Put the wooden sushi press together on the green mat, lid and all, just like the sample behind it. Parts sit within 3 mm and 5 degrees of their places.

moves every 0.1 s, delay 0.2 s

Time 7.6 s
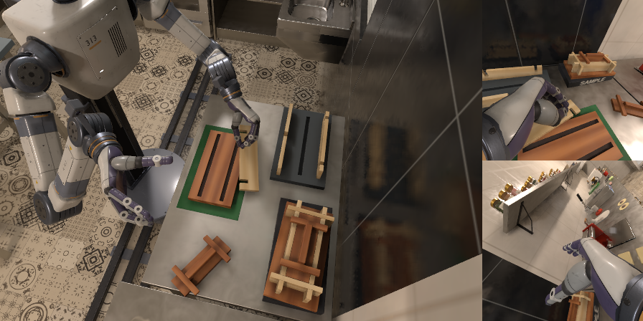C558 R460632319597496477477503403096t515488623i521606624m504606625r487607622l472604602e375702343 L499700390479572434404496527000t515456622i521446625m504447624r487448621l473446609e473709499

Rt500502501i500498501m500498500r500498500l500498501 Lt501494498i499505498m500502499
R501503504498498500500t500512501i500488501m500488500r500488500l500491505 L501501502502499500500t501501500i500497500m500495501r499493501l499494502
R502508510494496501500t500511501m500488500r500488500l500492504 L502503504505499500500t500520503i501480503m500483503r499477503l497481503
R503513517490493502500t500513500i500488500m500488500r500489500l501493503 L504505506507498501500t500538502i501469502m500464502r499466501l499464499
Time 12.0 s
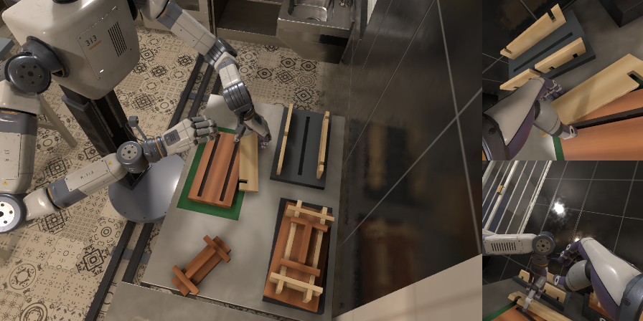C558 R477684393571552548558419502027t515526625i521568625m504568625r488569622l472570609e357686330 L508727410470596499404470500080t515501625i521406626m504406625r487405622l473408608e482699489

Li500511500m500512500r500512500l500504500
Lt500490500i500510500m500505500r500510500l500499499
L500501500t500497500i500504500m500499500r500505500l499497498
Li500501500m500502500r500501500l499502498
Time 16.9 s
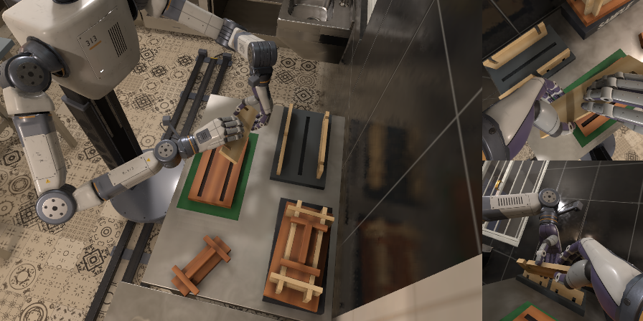C558 R495698406571550549558418499015t515533625i521563625m504562625r488562622l472564609e376703343 L505703417440579492424446536057t515490624i521418625m504418626r488418622l473423609e492687501

Ri500495500m500499500r500500499l500495500
Rt500501499i500495500l500495500
Ri500498500m500499499r500499499l500496500
Rt501509498i500497499m500497499r500499500l501499500
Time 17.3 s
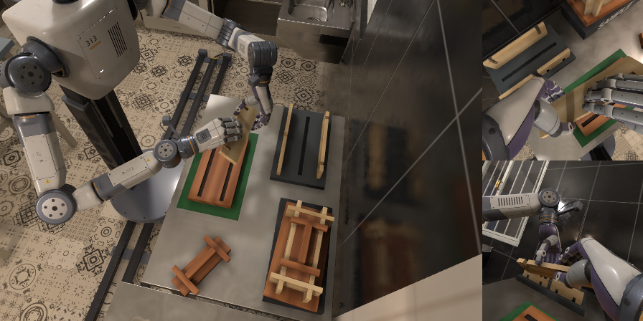C558 R495698406571550549558418499010t515532625i521557625m504557626r487557622l472557609e376702343 L505703417440579492424446536057t515490624i521418625m504418626r488418622l473423609e492687501

Rt501517495i499495497m500495498l501499500
Rt502521493i499492496m500495498r500498500
Rt502519493
Rm501495498l500498499
Rr501497499 Lt501478498
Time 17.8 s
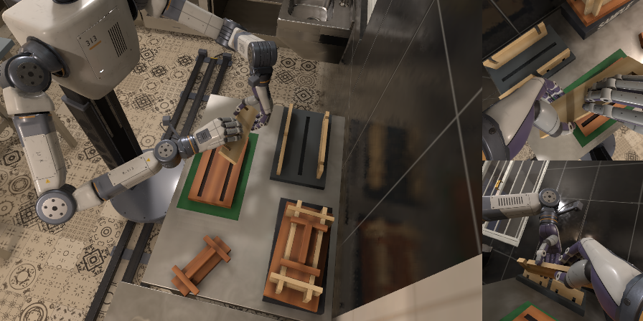C558 R495698406571550549558418499007t515534625i520556625m504556625r487557622l472555610e376702343 L505703417440579492424446536057t515490624i521418625m504418626r488418622l473423609e492687501

hold
Rm500495498
hold
Lt500476496m500508498
Li499513498
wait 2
Lt500488499i500506499m500504499r500501500
Lt500499500i501500500m500500501r500499500
Lt500502500i500498500m500498500r500498500l500498500
Lt500504500i500496500m500496500r500496500l500495500
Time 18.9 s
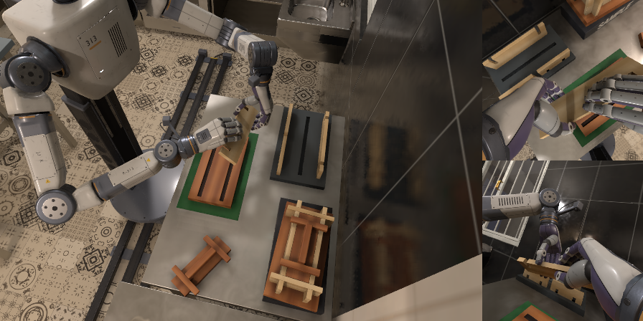C558 R495698406571550549558418499007t515534624i520556625m504556625r488556622l472555609e376702343 L505703417439579492424446536057t516490624i520418625m504419625r488419622l473423609e492687501

Lt500509500i500490500m500489499r500490500l500487500
R500500500t500517495i500490497m500495498 Lt500510500i500489500m500489500r500489500l500484498
Lt499506500
Li500497500
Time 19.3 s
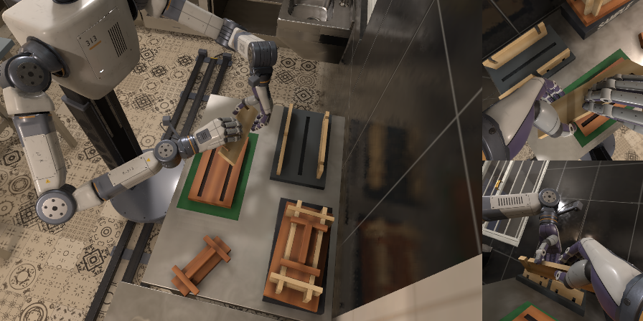C558 R495698406571550549558418499007t516535624i520557625m504556625r488555621l472554609e376702343 L505703417440579492424446536067t516495624i521413625m504413625r488413622l473415609e492687501

hold
Lt500499500
Li500501500
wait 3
L503496501e503494502
L508489501e508485503
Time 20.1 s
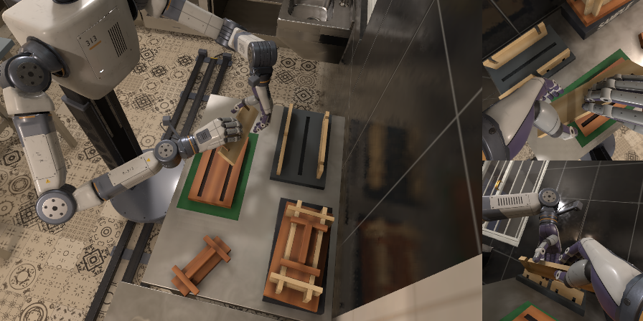C558 R495698406571550549558418499007t516535625i521557626m504556625r488555621l472554609e376703343 L505703417440579492424446536080t515501624i521406625m504405626r488406622l473406607e492687501

Rt499517494 L516479505e512477504
L523469510e515469507
L526467523e513469517
L523472537e509471532
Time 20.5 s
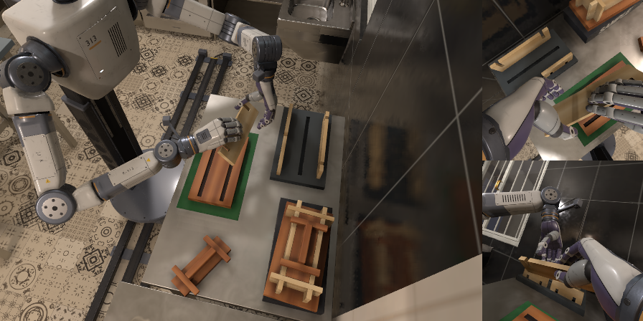C558 R495698406571550549558418499007t516535625i521557626m504556625r488555621l472554609e376703343 L509698418440579492424446536080t515501624i521406625m504405626r488406622l473406607e494682502

R500500500501500501500 L518480549e504476544
R500500498502500504500 L515484554
R500500494503500509500 L514485555
R500500489505500514500 L513485554
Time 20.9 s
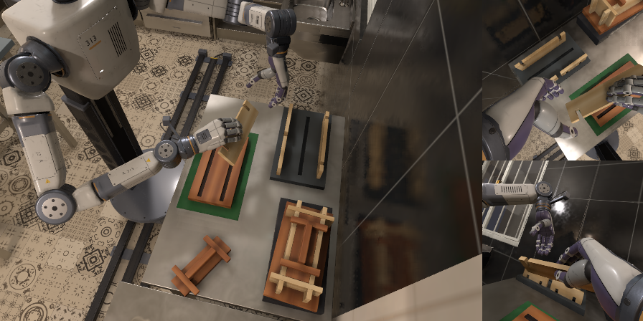C558 R495698406571550550559419498007t516535625i521557626m504556625r488555621l472554609e376702343 L517687433440579492424446536080t515501624i521406625m504405626r488406622l473405607e498671514

R500502487506500517500 L513485553e491484541
R500502486507500519500 L514485553e489479543
R500501486507500519500 L514485554
R500502486507500520500t498516494m501494497 L514486555
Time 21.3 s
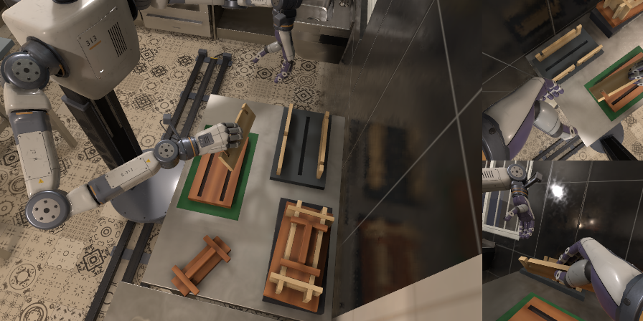C558 R495699402560559554573432493007t516535625i521557626m504556625r488555621l472554609e379690334 L523681454440579491424446536080t515501624i521406625m504405626r488406622l473405607e495666530

R500502485507500520500 L514485554
R500502484507500520500 L513486552
R500502485507500519500 L511488545
R500502486507499520500 L509490537
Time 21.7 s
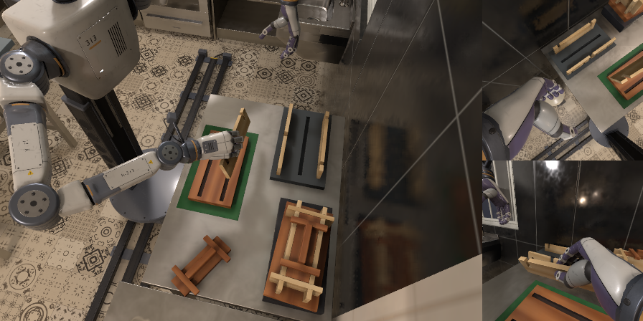C558 R495701396543567560588455487007t516535625i521557626m505556625r488555621l472554609e385669325 L528675476440579491424446536080t515501624i521406625m504405626r488406622l473405607e490660545

R500503487507499520500 L506494523
R501503485507500520500 L503497511
R501509485507500519500
R501517485506500518500e530455520
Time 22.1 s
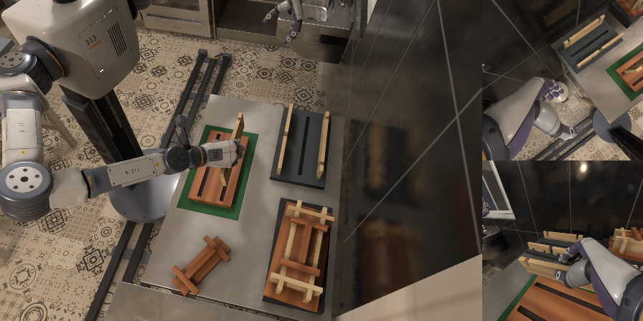C558 R494702391524569568597482484007t516535625i521557626m505556625r488555621l472554609e392646324 L531672489440579491424446536080t515501624i521406625m504405626r488406622l473405607e487657551

R500524489504500514500e525480516
R499526494e516502508
R499520498e506511501
R499511500
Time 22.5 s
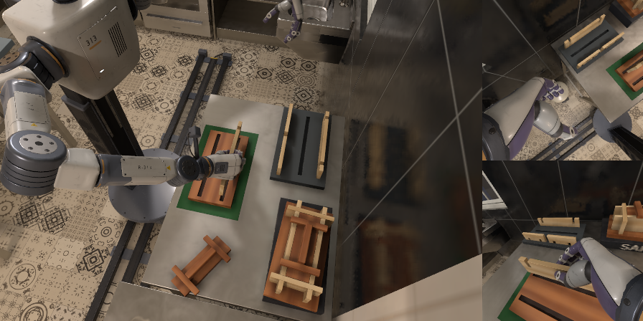C558 R493709387510567573598504483007t516535625i521557626m505556625r488555621l472554609e402628330 L532672489440579492424446536080t515501624i521406625m504405626r488406622l473405607e486657551

R500503500500500500500
hold
hold
hold
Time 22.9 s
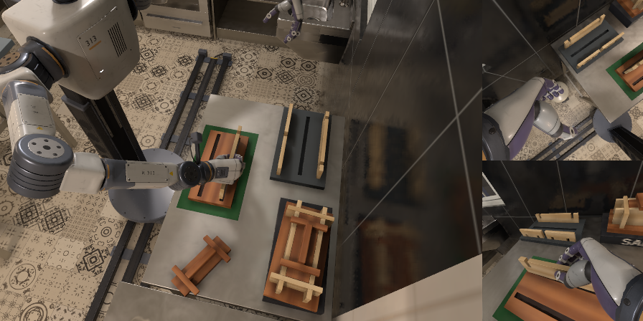C558 R493713386509567573598505483007t516535625i521557626m505556625r488555621l472554609e404631330 L531672489440579492424446536080t515501624i521406625m504405626r488406622l473405607e487657551

R500502500
R501504501
R501506501500500501500
R501506501
R500504500499500499500
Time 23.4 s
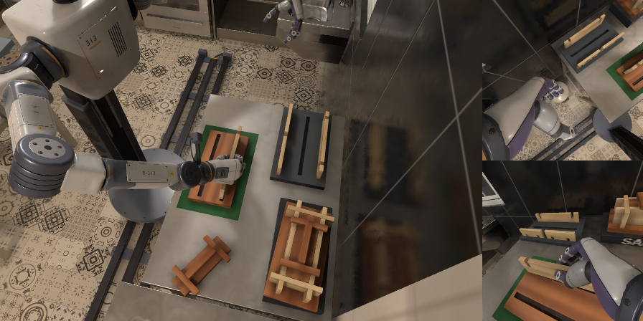C558 R493714386509567573598505483007t516535625i521557626m505556625r488555621l472554609e404632330 L531672489440579492424446536080t515501624i521406625m504405626r488406622l473405607e487657551

R500503500499500498500
R498502501499500496500
R497503502499500494500
R496503503499500493500
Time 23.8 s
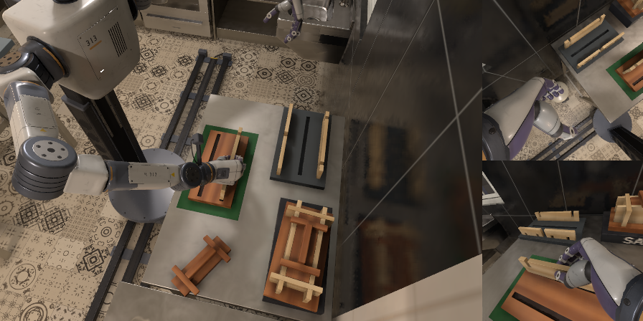C558 R494715387510568573599504483007t516535625i521557626m505556625r488555621l472554609e404634330 L532672489440579492424446536080t515501624i521406625m504405626r488406622l473405607e487657551

R496503502500500494500
R497504501502501495500
R498506500503500496500
R498507499503500498500
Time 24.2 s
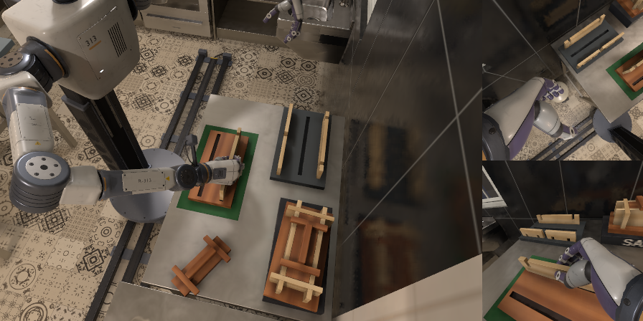C558 R493717387515568572598496483007t515534625i521557626m505556625r488555621l472554609e399643327 L531672489440579492424446536080t515501624i521406625m504405626r488406622l473405607e487657551

R499505498503500499500
R500503499
hold
hold
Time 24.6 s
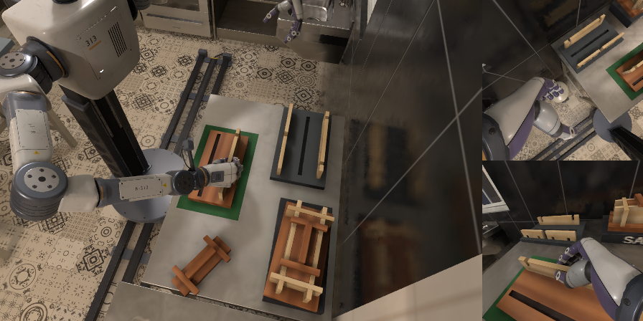C558 R492718387518564574598493483007t515534625i521557626m505556625r488555621l472554609e396649325 L531672489440579492424446536080t515501624i521406625m504405626r488406622l473405607e487657551

hold
R500501500t499508498i500495498m500497499r500499500
Rt499500500i500499500m500499500r500500501
Rt500498500i500502500m500502500r500502500l500502500
Rt500496500i500504500m500504500r500504500l500505500
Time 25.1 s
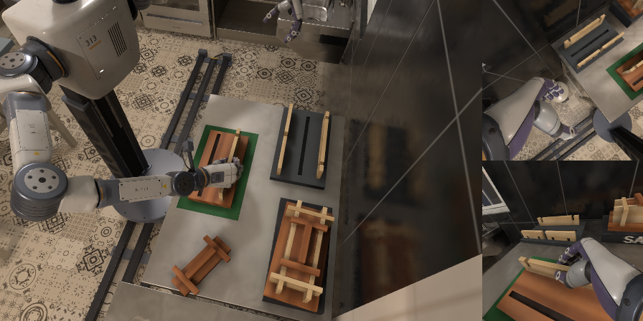C558 R492719387518564575598493483007t516534625i521557626m505556625r488555621l472554609e395649325 L531672489440579492424446536080t515501624i521406625m504405626r488406622l473405607e487657551

R500500500t500491499i500511499m500512500r500508499l500515500
Ri500510500r500509500l500513500
R500499500t500496500i500506500m500507500r500509500l500510500
Rl500504500
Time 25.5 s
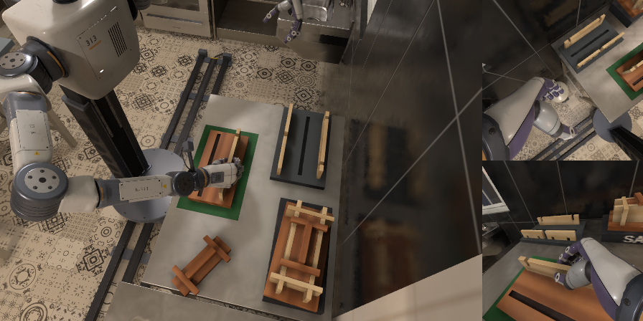C558 R492719387518564575598493483017t515529625i521562625m505561625r488559621l472560609e396649325 L531672489440579492424446536080t515501624i521406625m504405626r488406622l473405607e487657551

R500498500t500501500m499500500
R500487500
R499474498
R496461489500502500500
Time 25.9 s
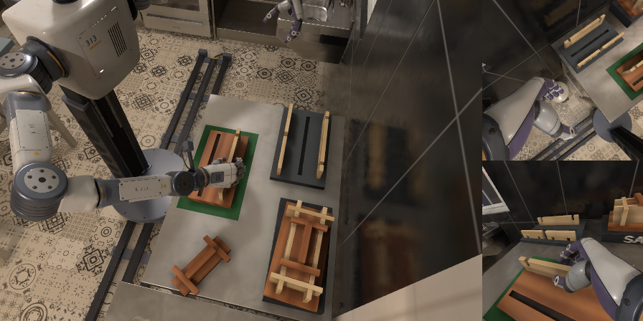C558 R492718387518564575598493483028t515525625i521568625m504568625r488568621l472570609e395649325 L531672489440579492424446536080t515501624i521406625m504405626r488406622l473405607e487657551

R491458478500503501500
R485464463500505501500
R480475453501507502500
R478484447501508502500
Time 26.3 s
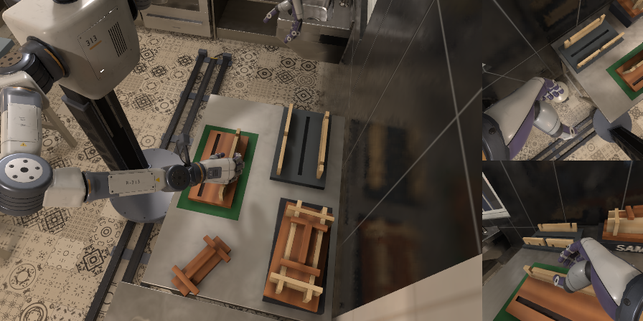C558 R491706383520564574598493480027t515525624i521568625m504568625r488568621l472570609e392637324 L532672489440579492424446536080t515501624i521406625m504405626r488406622l473405607e487657551

R478485446501508502500e467479497
R479485447500507502500e466486497
R479485447500508502500e464492497
R478486446500508502500e463499497
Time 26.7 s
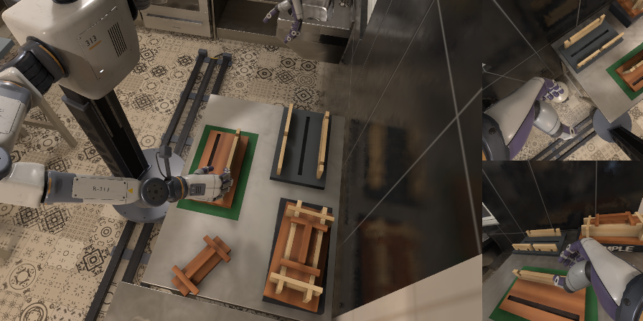C558 R483697363526564573595495470027t515525624i521568625m504568625r488568621l472570609e379625323 L531672489440579491424446536080t515501624i521406625m504405626r488406622l473405607e486657551

R478486446501508502500e463505497
R479486447501508502500e465507498
R480486450500507502500e471508499
R483489459500506501500e478507500
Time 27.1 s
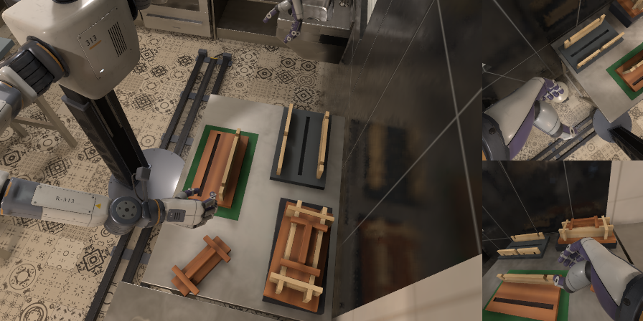C558 R474691342532564570592498460027t515525624i521568625m504568625r488568621l472570609e364624321 L531672489440579491424446536080t515501624i521406625m504405626r488406622l473405607e486657551

R488492470500504501500e484504501
R494496484
R498498494500501500500
hold
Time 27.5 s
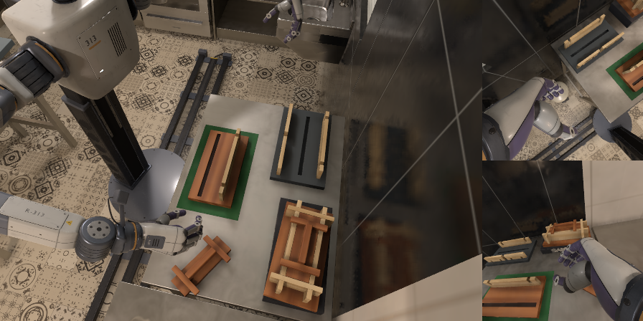C558 R467687325537564567588500452027t515525624i521568625m504568625r488568621l472570609e354627321 L531672489440579492424446536080t515501624i521406625m504405626r488406622l473405607e486657551

hold
hold
B501496500
B505484500
B509468500
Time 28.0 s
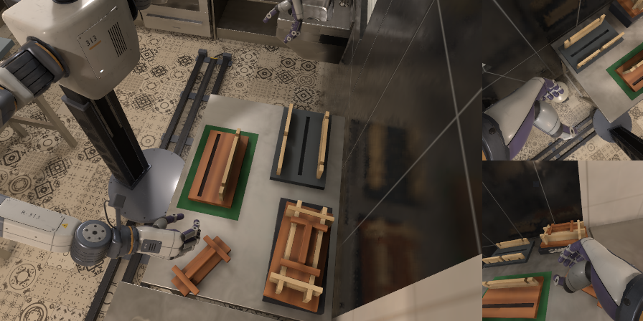C558 R467686323538564567587500451027t515525624i521568625m504568625r488568621l472570609e353627321 L531672489440579492424446536080t515501624i521406625m504405626r488406622l473405607e487657551

B512457501
B514454501
B512460500
B507474500
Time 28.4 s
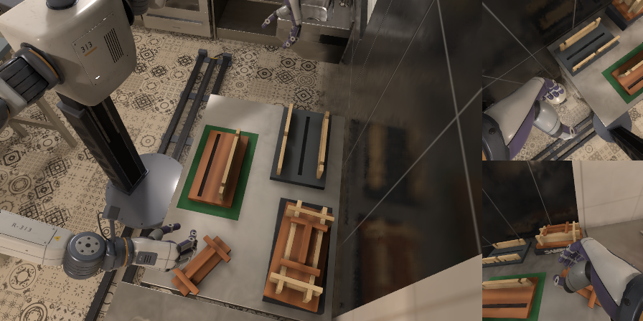C558 R465686313537564567587500451027t515525624i521568625m504568625r488568621l472570609e351627310 L529672479440579491424446536080t515501624i521406625m504405626r488406622l473405607e484657541

hold
hold
hold
hold
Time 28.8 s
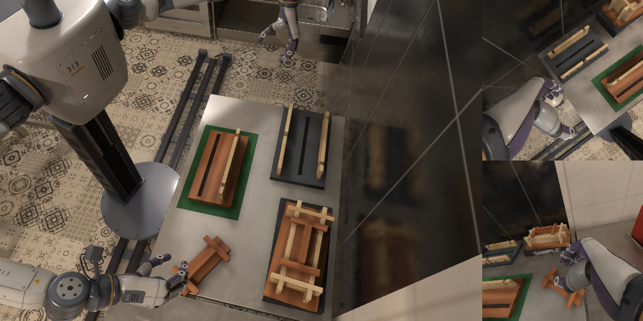C558 R462687299537564567587500452027t515525624i521568625m504568625r488568621l472570609e348627298 L526672464440579492424446536080t515501624i521406625m504405626r488406622l473405607e481657528

hold
hold
hold
hold
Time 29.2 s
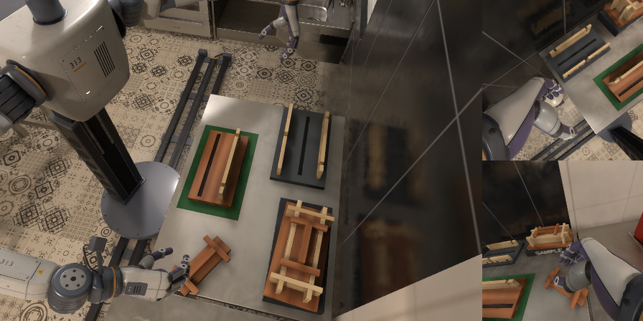C558 R462686301537564567587500452027t515525624i521568625m504568625r488568621l472570609e349627299 L526672467440579491424446536080t515501624i521406625m504405626r488406622l473405607e481657529

R501499502
hold
hold
L506504491497498498500t500490500i500510500m500509500r500509500l500508502
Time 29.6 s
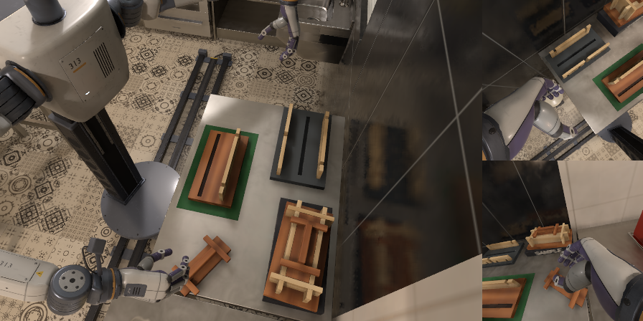C558 R462686301537564567587500452027t515525624i521568625m504568625r488568621l472570609e349627299 L526672467440579491424446536080t515501624i521406625m504405626r488406622l473405607e481657529

L514509483494497497500t500488500i500512500m500512500r500512500l500512502
L522515473490495495500t500488500i500512500m500512500r500512500l499512501
L527519465488494494500t500489500i500512500m500512500r500512500l499508499
L530521461487493493500t500489500i500512500m500512500r500512500l499509499
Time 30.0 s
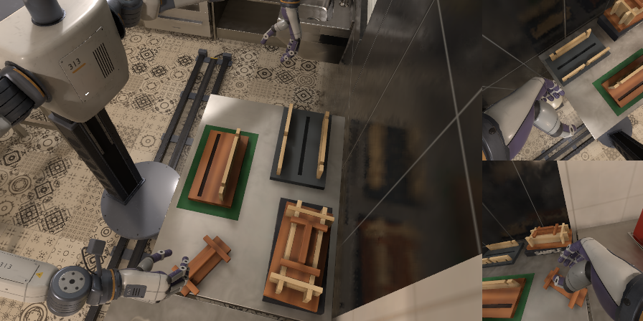C558 R462686301537564567587500452027t515525624i521568625m504568625r488568621l472570609e349627299 L529673464442580487422449536065t515493624i521414625m504413626r488413622l473414610e482658528

L531521460486492492500t500490500i500511500m500512500r500512500l500506500
L531521460486492492500t500491500i500505500m500506500r500505500l500506500
L531521460486492492500t500497500i500503500m500504500r500503500l500504500
L530522460486492492500t500497500
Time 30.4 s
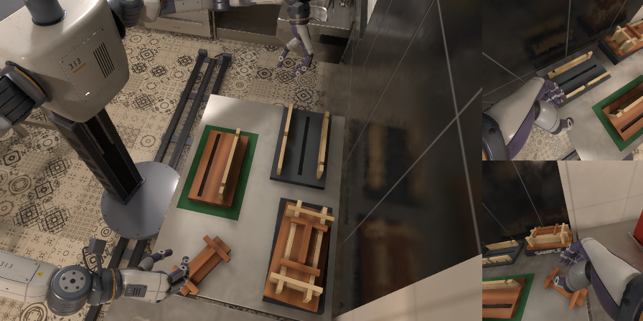C558 R462686301537564567587500452027t515525624i521568625m504568625r488568621l472570609e349627299 L540681449450581469415462537037t515480624i521429625m504428626r488428622l472426609e484664522

L531523460485492492500t500498499i500503499m500502499
L531523459485492492500t500492498i500505499m500503499r500501500
L531522460486492492500t500499500i501500500m501500500e503519475
L530522459486492492500i500498501
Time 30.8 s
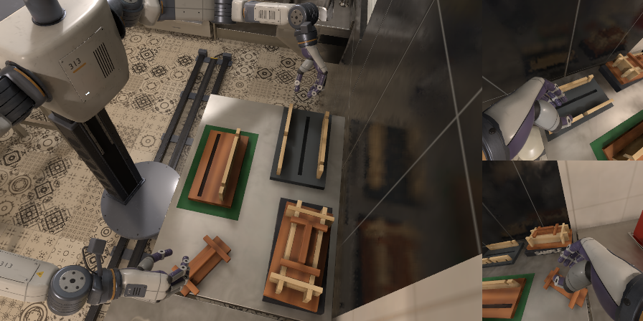C558 R462686301537564567587500452027t515525624i521568625m504568625r488568621l472570609e349627299 L553689432463578449408478534028t515475624i521432625m504432625r488431622l472429609e486672514

L530525461487492492500m500499500
L525533466488493493500
L520541473491494494500
L512544484494496497500
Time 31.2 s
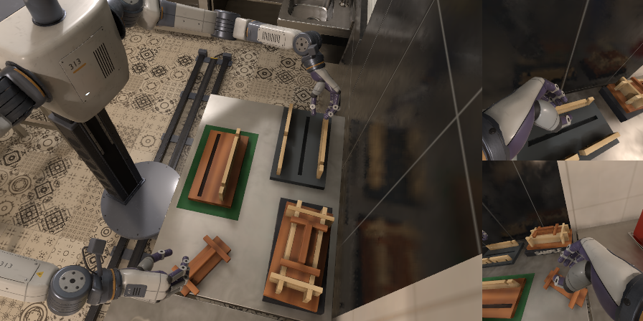C558 R462686301537564567587500452027t515525624i521568625m504568625r488568621l472570609e349627299 L565698416476570432404493527027t515474624i521432626m505432625r488432622l472429609e487680502

L505541493t500497500i500504500m500503500r500503500l500504500
L501534499499499499500t500496499i500503499m500501500
L499526501t500497500i500503500m500503500
L499514500t500495499i500503499m500501500
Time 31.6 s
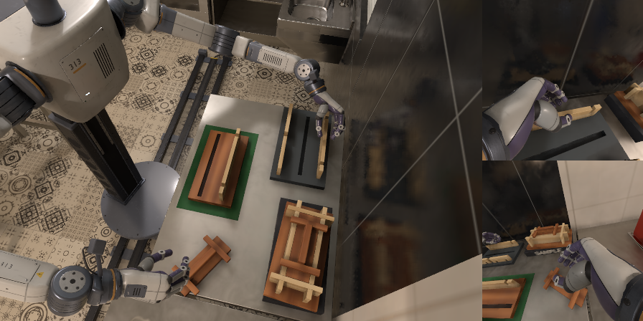C558 R462686301537564567587500452027t515525624i521568625m504568625r488568621l472570609e349627299 L571712408483564425403500523027t515474624i521432626m504432625r488432622l472429609e485688492

L500506500t500500501i500501500
Lt500496499i500503499m500501500
Lt500502500i500499500m500500501
Lt500502500
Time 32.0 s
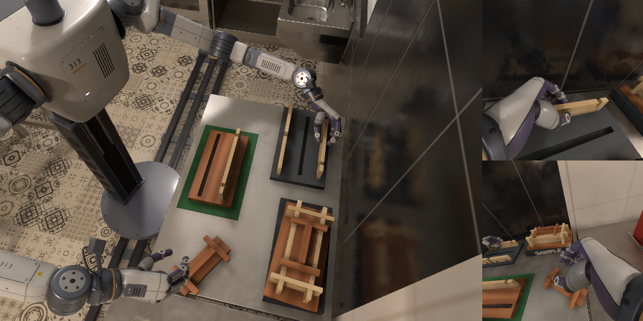C558 R462686301537564567587500452027t515525624i521568625m504568625r488568621l472570609e349627299 L571721408484564425402501522018t515469624i521437625m504435625r488435622l472433609e484690491

Lt500498501i500502501m500505500r500505500l500505500
L500499501t500497501m500506500
Lt500496500i500504500m500506499r500505500l500505500
Lt500495500i500506500m500506500r500505500l500505500
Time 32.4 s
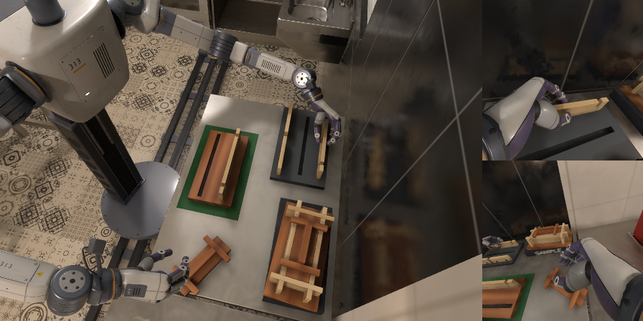C558 R462686301537564567587500452027t515525624i521568625m504568625r488568621l472570609e349627299 L571721408484564425402501522016t515469624i521437625m504438626r488437622l472436609e484690491

Lt500495500m500506500r500505500l500505500
Lt500501500i500505500m500500499r500505500l500505500
Lt500495498i500502499m500502498r500504500l501505500
Lt501487496i500505498m500503498r500502499
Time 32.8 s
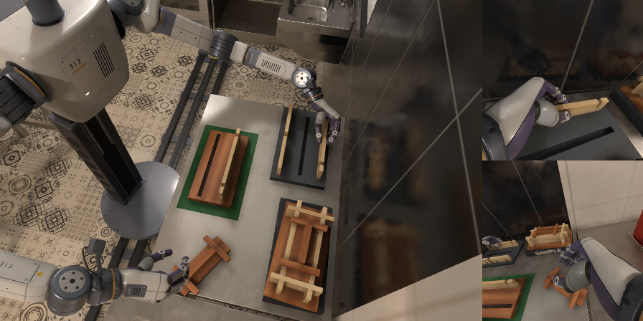C558 R462686301537564567587500452027t515525624i521568625m504568625r488568621l472570609e349627299 L571720408484564425402501522009t515467625i521442626m504443627r488443622l472442609e484690491

Lt501481493i500507497m500505498r500503499l501501500
Lt501480493i500508497l500502499
L499495500i499508497m501505498r500503499
L500487500t501482494m501506498r501504498
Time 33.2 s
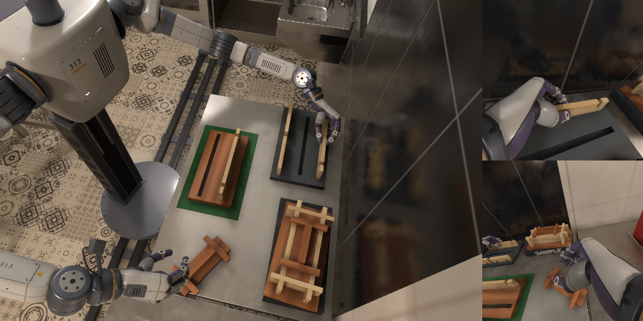C558 R462686301537564567587500452027t515525624i521568625m504568625r488568621l472570609e349627299 L571721408484564425403501522007t516465624i521443625m504443625r487443622l472444610e484690491

L499472500
L498457500l501502500
L488452498e505484519
L472458495501501501500i500510496r500501500
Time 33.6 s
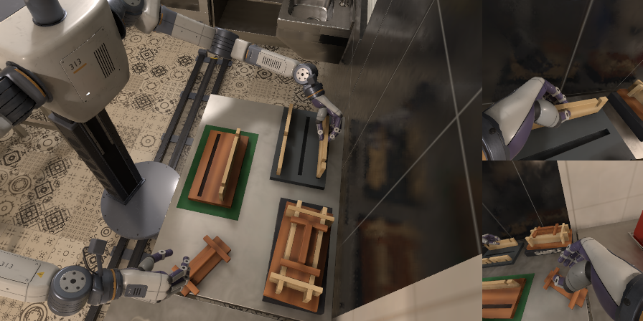C558 R462686301537564567587500452027t515525624i521568625m504568625r488568621l472570609e349627299 L571714408484564425403501522007t516465624i521443626m504444625r488445622l472446609e484689492

L455472492
L445485491501501501500
L441494489501501501500
L440497488501502501500
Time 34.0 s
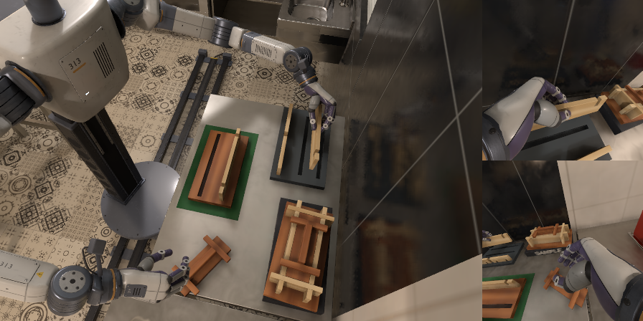C558 R462686301537564567587500452027t515525624i521568625m504568625r488568621l472570609e349627299 L559699406483565426403500523007t516465624i521443625m504444625r488445622l472446609e484685502

L439498488
L439498489500502502500
L439497489501501502500
L441497489
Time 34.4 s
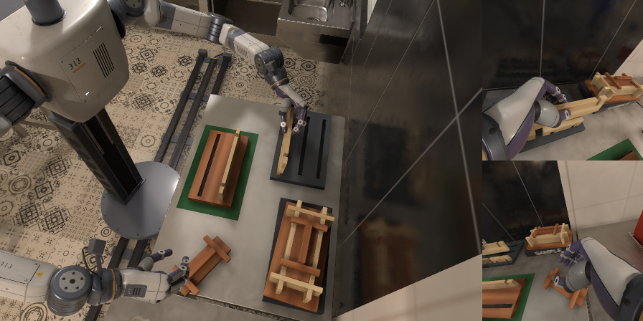C558 R462686301537564567587500452027t515525624i521568625m504568625r488568621l472570609e349627299 L535698402482566427403499524007t516465624i521443625m504444625r488445622l472446609e479688511

L440497488501502501500
L440497488
L440497488501502501500
L440497489501501501500e495513491
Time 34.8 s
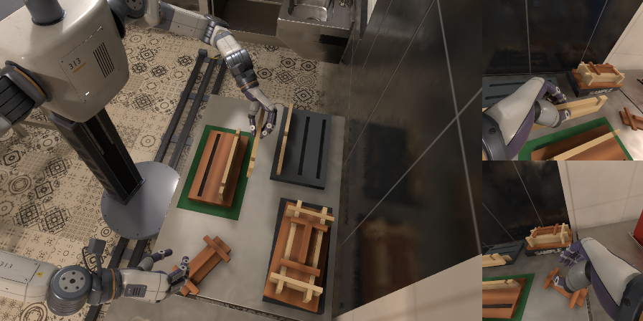C558 R462686301537564567587500452027t515525624i521568625m504568625r488568621l472570609e349627299 L511697397480566428403497525007t516465624i521443625m504444625r488445622l472446609e475692514

L440501489501502502500t499483494r500502499l500501500
L442507490
L454519491501501501500
L471533494
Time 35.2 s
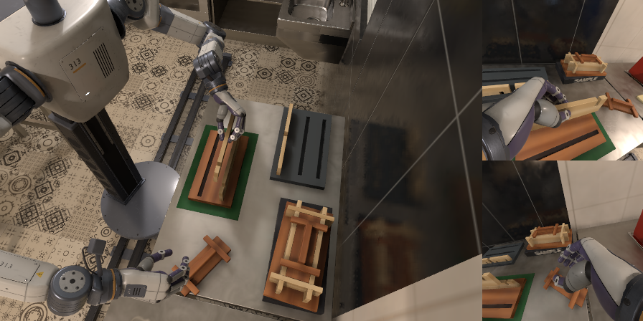C558 R462686301537564567587500452027t515525624i521568625m504568625r488568621l472570609e349627299 L487696393478567429404496527007t516465624i521443625m504444625r488445622l472446609e472698511

L488539498
L496535500
L499523501500501500500
hold
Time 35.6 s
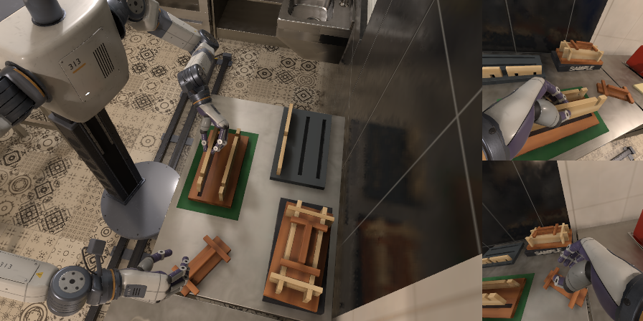C558 R462686301537564567587500452027t515525624i521568625m504568625r488568621l472570609e349627299 L476709391477567430404495527007t516465624i521443625m504444625r488445622l472447609e464706509

hold
L500500500
hold
hold
L500502501501500499500
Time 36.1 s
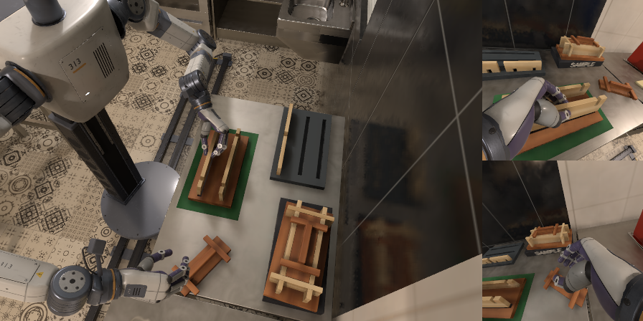C558 R462686301537564567587500452027t515525624i521568625m504568625r488568621l472570609e349627299 L476713391476567430404495528007t516465624i521443625m504444625r488445622l472447609e462707511

L500504501502500498500
L500505501
L500505500t498483494i499509497l501501499e501498502
L501505500500501499500
L501503500500500498500
